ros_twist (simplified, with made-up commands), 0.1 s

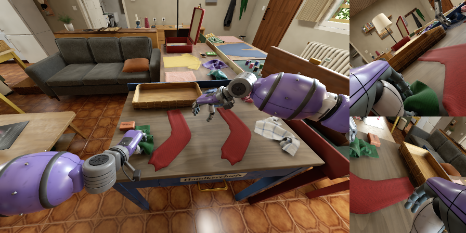R 562 -169 877, 0 0 -100, 70 71 0, 53, tips 15 13 124, 21 80 125, 4 81 125, -13 80 122. L 463 110 825, 36 -9 -93, -90 22 -37, 26, tips 15 -25 125, 21 -66 126, 4 -65 126, -13 -66 122. Base. Head -5 45. Camera 182 -7 1266, 70 -6 -71, -9 -100 0

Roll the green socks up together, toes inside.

right_twist: {linear: {x: 0.000, y: 0.000, z: 0.000}, angular: {x: 0.00, y: 0.00, z: 0.00}}
right_gripper: {position: 0.052}
right_thumb: {thumb_x: 0.000, thumb_y: 0.000, thumb_z: 0.000}
right_index: {index_x: 0.000, index_y: 0.000, index_z: 0.000}
right_middle: {middle_x: 0.000, middle_y: 0.000, middle_z: 0.000}
right_ring: {ring_x: 0.000, ring_y: 0.000, ring_z: 0.000}
left_twist: {linear: {x: 0.011, y: -0.006, z: -0.006}, angular: {x: 0.00, y: 0.00, z: 0.00}}
left_gripper: {position: 0.015}
left_thumb: {thumb_x: 0.000, thumb_y: -0.017, thumb_z: 0.000}
left_index: {index_x: 0.000, index_y: 0.017, index_z: 0.001}
left_middle: {middle_x: 0.000, middle_y: 0.000, middle_z: 0.000}
left_ring: {ring_x: 0.000, ring_y: 0.014, ring_z: 0.000}
cmd_vel: {linear: {x: 0.000, y: 0.000}, angular: {z: 0.00}}
head: {pan: 0.00, tilt: 0.00}
